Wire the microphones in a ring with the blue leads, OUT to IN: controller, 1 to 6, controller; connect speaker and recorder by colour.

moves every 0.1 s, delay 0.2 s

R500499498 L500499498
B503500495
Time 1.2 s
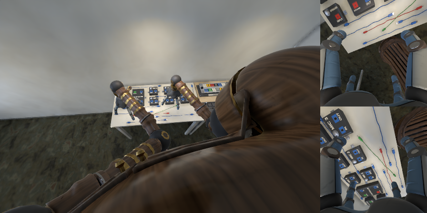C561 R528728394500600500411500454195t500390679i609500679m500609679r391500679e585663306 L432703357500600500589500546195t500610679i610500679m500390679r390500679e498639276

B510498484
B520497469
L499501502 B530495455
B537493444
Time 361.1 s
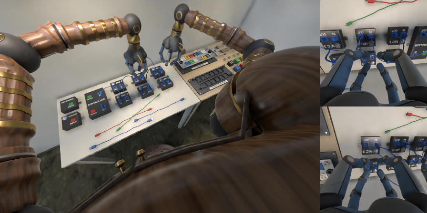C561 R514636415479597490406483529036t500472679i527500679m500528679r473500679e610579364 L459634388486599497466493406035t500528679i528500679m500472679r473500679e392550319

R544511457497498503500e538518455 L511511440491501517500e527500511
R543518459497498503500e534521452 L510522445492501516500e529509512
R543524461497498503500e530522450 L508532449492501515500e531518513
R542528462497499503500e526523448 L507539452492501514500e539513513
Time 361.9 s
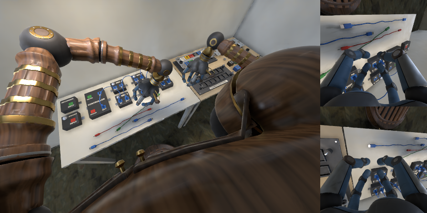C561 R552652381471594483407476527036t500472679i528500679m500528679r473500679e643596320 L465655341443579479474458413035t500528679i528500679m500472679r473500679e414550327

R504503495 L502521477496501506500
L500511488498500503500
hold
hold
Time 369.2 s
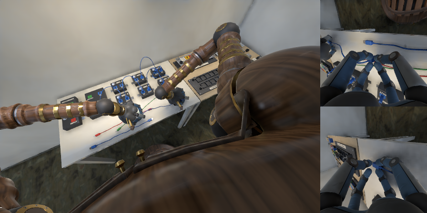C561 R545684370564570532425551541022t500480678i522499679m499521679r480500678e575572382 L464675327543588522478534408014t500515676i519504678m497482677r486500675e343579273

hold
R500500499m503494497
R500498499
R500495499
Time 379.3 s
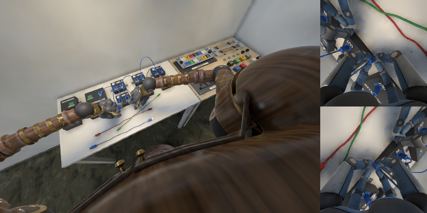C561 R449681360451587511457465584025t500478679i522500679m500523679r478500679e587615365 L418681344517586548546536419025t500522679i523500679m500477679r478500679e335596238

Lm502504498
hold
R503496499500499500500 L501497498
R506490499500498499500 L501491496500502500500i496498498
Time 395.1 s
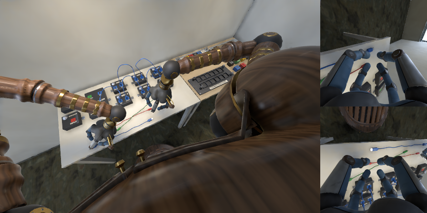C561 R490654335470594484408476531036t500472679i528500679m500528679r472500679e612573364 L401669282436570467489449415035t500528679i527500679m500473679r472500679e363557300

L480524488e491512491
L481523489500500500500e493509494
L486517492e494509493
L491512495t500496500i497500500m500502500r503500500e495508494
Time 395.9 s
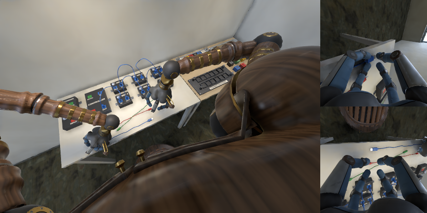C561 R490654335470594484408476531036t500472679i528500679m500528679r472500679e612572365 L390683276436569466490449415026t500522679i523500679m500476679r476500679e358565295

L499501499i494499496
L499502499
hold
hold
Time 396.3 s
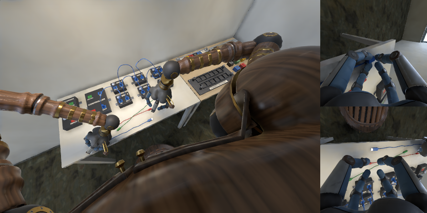C561 R490654335470594484408476531036t500472679i528500679m500528679r472500679e612573364 L390684276436569466490449415019t500518677i520502677m498479677r483500676e357566295

L500497499
L500494499
L501490499502500496500
R499500499 L501488499505500491500
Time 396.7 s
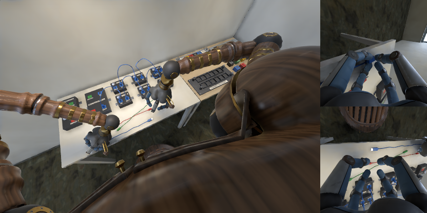C561 R490654335470594484408476531036t500472679i528500679m500528679r472500679e612573364 L390683276436569466490449415019t500518676i520502677m498479677r483500675e357566294

R496501497502500496500 L501489499508500485500
R492502494504500492500 L501491500510500480500e465466448
R488503491506500488500e448502530 L500493499511500479500e466467440
R486505489508500485500e434502534 L500495500511500480500e473468442
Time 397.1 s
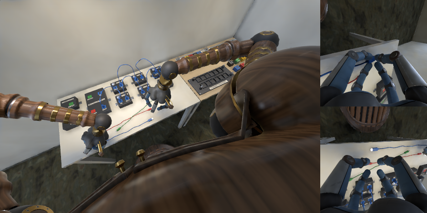C561 R489655334474595485407479531036t500472679i528500679m500528679r472500679e609572366 L391679277449582473482459411019t500518676i520502677m498479677r483500675e349557285

R486505488509500484500e423494533 L501496500510500481500e478471443
R486505488509500484500e419490527 L502496500510500482500e481477441
R486506489508500485500e419491520 L503496500509500482500
R487506488508500484500e418494513 L502497500509500482500
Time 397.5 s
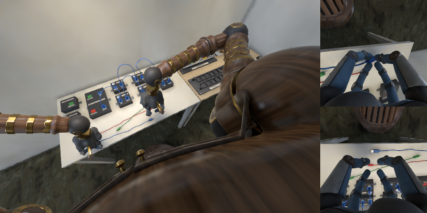C561 R484657330495600497405496530036t500472679i528500679m500528679r472500679e583571380 L393677278475596487473480406019t500518676i520502677m498479677r483500675e338543261

R486506488509500484500e416497506 L502497500510500482500
R485507488509500484500 L503497500510500481500
R485508488509500483500 L504498500510500481500
R485508488509500482500 L504498501511500480500
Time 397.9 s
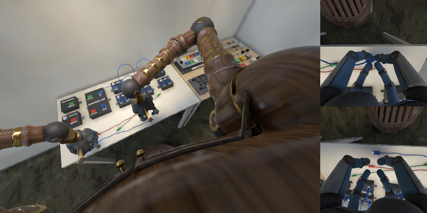C561 R479660326519598510406515531036t500472679i528500679m500528679r472500679e547568386 L395676279501600500470500405019t500518676i520502677m498479677r483500675e333537235

R484509487509499482500 L504498502511500480500
R484510487510499482500 L504498502510499482500e501498468
R483510487510500482500 L503498502509499484500e500511466
R485509487509500483500e438504468 L502499501506500489500e499520468
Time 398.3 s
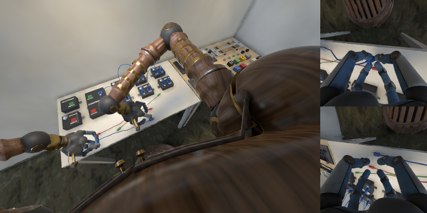C561 R473663322544587523413536534036t500472679i528500679m500528679r472500679e513571381 L397675280529594515473523406019t500518676i520502677m498479677r483500675e333533215

R488508489508500486500e446493469 L502499501504500494500
R493504494505500492500e466493479 L502499501502500497500e499515484
L503499500
hold
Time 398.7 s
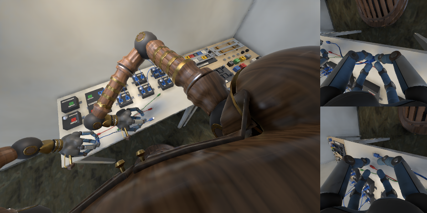C561 R467667317563570533423551540036t500472679i528500679m500528679r472500679e486573367 L399675281542588522478534409019t500518676i520502677m498479677r483500675e333538202

hold
R501500499
hold
L501500499
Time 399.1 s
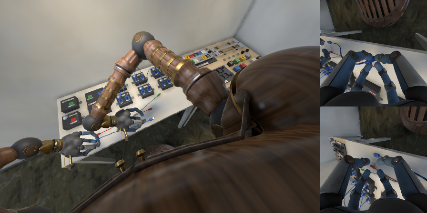C561 R467667317564570533424551540036t500472679i528500679m500528679r472500679e482572365 L399675281543588522478534409019t500518676i520502677m498479677r483500675e332540200

R502500500
hold
hold
L502499499
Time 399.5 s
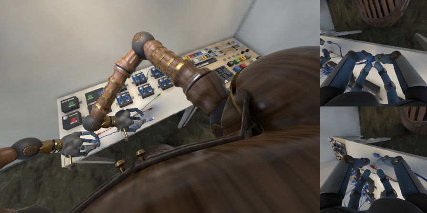C561 R467667317564570533424551540036t500472679i528500679m500528679r472500679e483572365 L399675281543588522478534409019t500518676i520502677m498479677r483500675e333540200

L502499499
hold
hold
hold
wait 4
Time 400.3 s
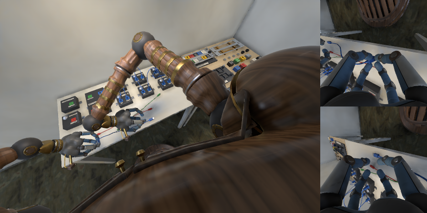C561 R467667317564570533424551540036t500472679i528500679m500528679r472500679e483572365 L399675281543588522478534409019t500518676i520502677m498479677r483500675e333540200

R505503501e498496499
R510508503e498493499
R516515507500499500500e501494501
R521520511e506500504
R524522512500500500500e511507507
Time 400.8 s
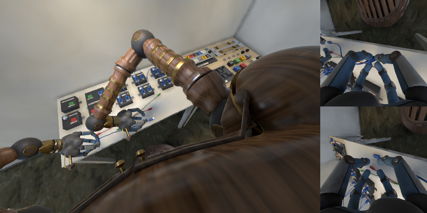C561 R470670318564569533424551540036t500472679i528500679m500528679r472500679e482571365 L399675281543588522478534409019t500518676i520502677m498479677r483500675e333540200

R523522511
R518518508
R513514505
R507508502
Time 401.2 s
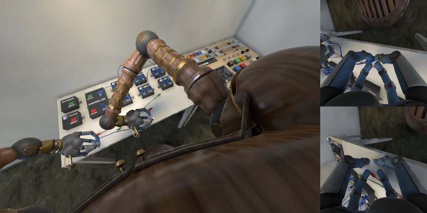C561 R479679323564569534424551539036t500472679i528500679m500528679r472500679e487572368 L399675281543588522478534409019t500518676i520502677m498479677r483500675e333540200

R504504501t500503500i497500500m500497500r503500500
R502502500t500508500i492500500m500491500r509500500
Rt500512500i489500500m500489500r512500500
R501501500t500503499i495500498m500495498r506500498
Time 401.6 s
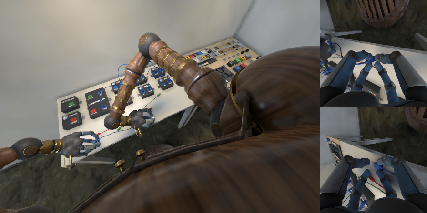C561 R482683325564569534424551539033t500473679i526500679m500526679r473500679e489575369 L399675281543588522478534409019t500518676i520502677m498479677r483500675e333540200

R501501500t500501498i494501496m501494496r505500496
R501501500m502495495
hold
R502499500t500500499
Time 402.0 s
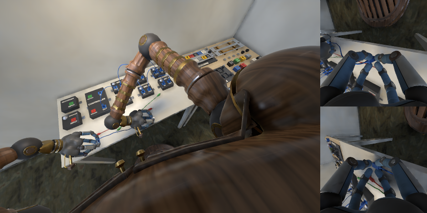C561 R481684325564569534424551539021t500480678i521498678m498520678r483500677e489576369 L399675281543588522478534409019t500518676i520502677m498479677r483500675e333540200

R502496499
R501492499
R501490500
R501492500
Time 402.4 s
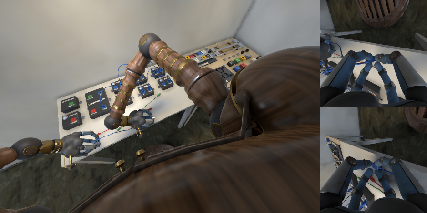C561 R482683324564569534424551539020t500480676i520498677m497520677r484500676e489575369 L399675281543588522478534409019t500518676i520502677m498479677r483500675e333540200

R501495499
R501497499
hold
hold
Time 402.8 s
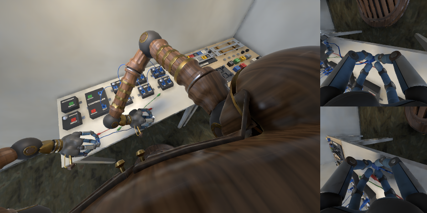C561 R482680325564569534424551539020t500480676i520498677m497520677r484500676e490573370 L399675281543588522478534409019t500518676i520502677m498479677r483500675e333540200

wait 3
R502500500
hold
R502499500
hold
hold
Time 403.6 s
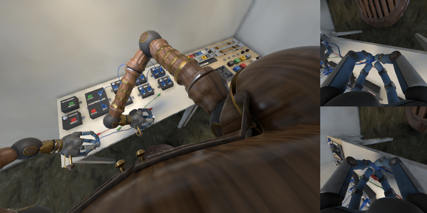C561 R482680325564569534424551539020t500480676i520498677m497520677r484500676e490573370 L399675281543588522478534409019t500518676i520502677m498479677r483500675e333540200

hold
hold
R499496504501501505500 L503498505500498500500e499507500
R496492508502502510500 L504496512501495500500e498510496
R494487515503504517500e525473515 L505493521502491500500e498515496
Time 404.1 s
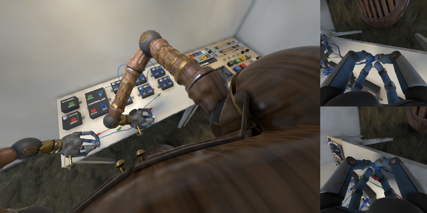C561 R482679325563570534423550539020t500480676i520498677m497520677r484500676e490573370 L399675281543588522478534408019t500518676i520502677m498479677r483500675e333540200

R492483520503506524500e539466520 L506491528503488500500e497515499
R490480523502507528500 L506490532503487500500e497519503
R489480524502508529500 L507490534503486499500e497527501
R488481525501509530500 L507491535504485499500e497534498
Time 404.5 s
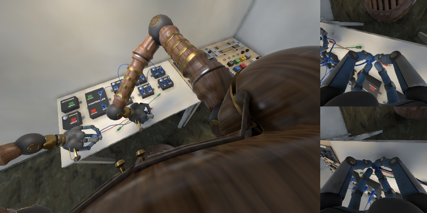C561 R477674332543584533415524547020t500480676i520498677m497520677r484500676e501562376 L400672292539587531492537407019t500518676i520502677m498479677r483500675e332545199

R487483524500509530500 L507492534504485499500e498542497
R488489522499509530500 L509495533504486498500
R489497521498509530500 L512500533505486497500
R490506519496509530500 L515506532505486497500
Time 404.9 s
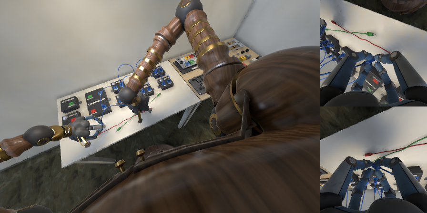C561 R470667341511595531418491557020t500480676i520498677m497520677r484500676e528552384 L402668306534585541510540409019t500518676i520502677m498479677r483500675e330559199

R490512516495509530500 L518510531505486497500
R490515516494509530500e581551488 L519512530506486497500
R490516515493508529500e579556479 L519512530506487496500
R489516514492507528500e573561470 L518512528505488496500
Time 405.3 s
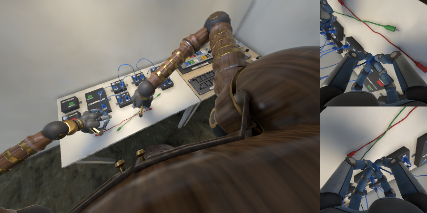C561 R464669350473593527439462569020t500480676i520498677m497520677r484500676e562563386 L407671321528580553531545416019t500518676i520502677m498479677r483500675e333587199

R489516513492506525500e561559466 L517513527505489496500
R489515511495504518500e538547472 L514513522504492497500
R489514507497503511500e518534482 L510512516502496499500
R491511503498501506500 L505510510501498500500
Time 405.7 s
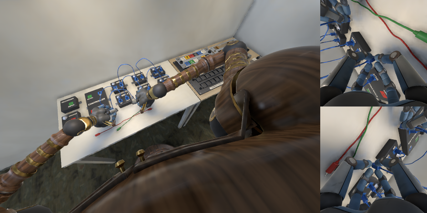C561 R456675357439576521467451581020t500480676i520498677m497520677r484500676e591587375 L415676336522573564550548428019t500518676i520502677m498479677r483500675e342615202

R494508501 L503506506
R497504500 L502502502
hold
R501499499
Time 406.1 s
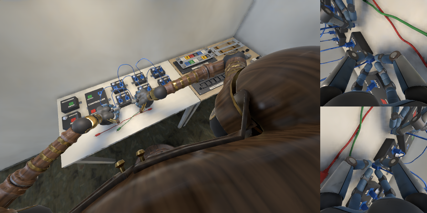C561 R453680359434572520472451583020t500480676i520498677m497520677r484500676e595597370 L417680340520572566552549430019t500518676i520502677m498479677r483500675e347624205

hold
hold
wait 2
R499499499
hold
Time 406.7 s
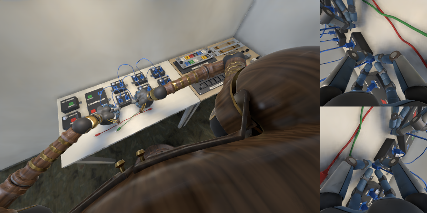C561 R452680359434572521472451583020t500480676i520498677m497520677r484500676e595597370 L417680340520572566552549430019t500518676i520502677m498479677r483500675e347624206

hold
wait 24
R498503500500502501500i498502498m503498499r499500500 L502502503502498501500t500501501i497498499m502503499r499500501
R495506500500504503500t500499501i498502499r498500501 L504504506504496501500i498498499m502502499r498500501
R494505500500504502500i499502499m503499500r497500501 L505504506503496501500t500502500
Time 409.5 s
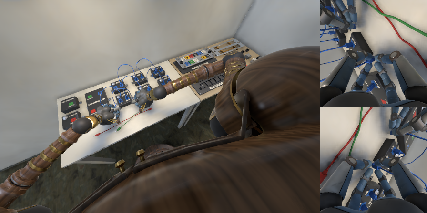C561 R452680359434572521472451583020t500480676i520498677m497520677r484500676e595597370 L417680340520572566552549430019t500518676i520502677m498479677r483500675e347624206

R494503501500503500500t500499501 L504502505501497501500t500501500i499498499m502501499r498500501
R495500501498501495500i499502500m502499500 L502500504496498503500m502501500
R497498501496500489500t500499500 L500498503490499504500t500501501i499498500
R497497501496500485500r499500500e459460531 L501497503487500504500i500497500r499500500
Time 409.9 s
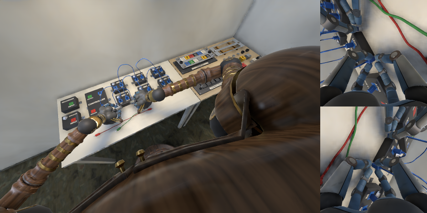C561 R450682359433571523477451584022t500479677i521498677m498520677r482500676e593605367 L418682343516570569555552434020t500519677i520502677m498479677r482500676e352631206

R497496501496500485500 L501497503486500505500
R497496500497500489500m502500499 L501497502488500504500
R499497499498500494500i500502500m502500500 L502497501492500503500
R500498498499500497500 L502497500496500502500
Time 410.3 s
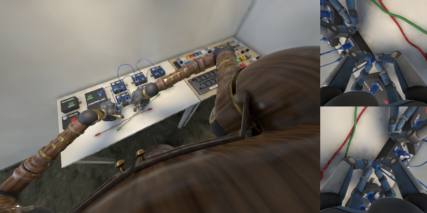C561 R449681360448583519469461587022t500478677i521498678m498520677r480500677e579590378 L418682344511582556552543427022t500520678i520503677m498479677r481500677e349628221

Lr499500501
hold
hold
hold
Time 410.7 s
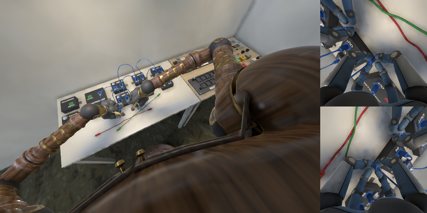C561 R448681359453587518467464588023t500478677i521498678m498521678r480500677e574587380 L419681344508586550551539424022t500520678i520502677m498479678r480500677e348626227

R501499500
hold
hold
hold
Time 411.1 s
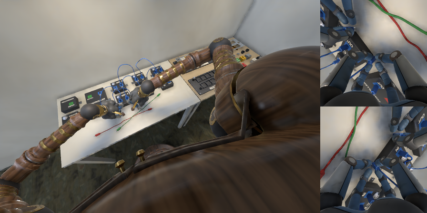C561 R449681359453587518467464588023t500478677i522498678m498521678r480500677e574586380 L419681344508586550551539424022t500520678i520502677m498479678r479500678e348626228

hold
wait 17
R501493498500499500500t500501500i497502499m502497499r501500500 L498494496500501500500t500499499i498498499m502502499r502500499
R502486496500497500500t500502499i496502498m502496498r503500499e498482504 L495486493500504500500t500498499i496498499m502504498r504500498e489484497
R499475494500492499500 L489474489499509501500t500498499
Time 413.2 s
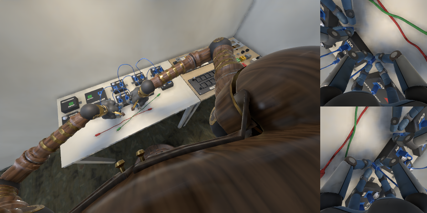C561 R449681359453587518467465587023t500478677i522498678m498521678r480500677e575586380 L419681344509586550551539423022t500520678i521502677m498479678r479500678e348625228

R493464492500487498500i495502498m502495498r503500499 L483464487499513501500
R486455491500482498500t500501500e481440509 L479456487499518501500i496498498
R480451491500479499500e476431506 L476452489499522501500
R478449493501479500500i496502498e475431501 L476449492500523500500
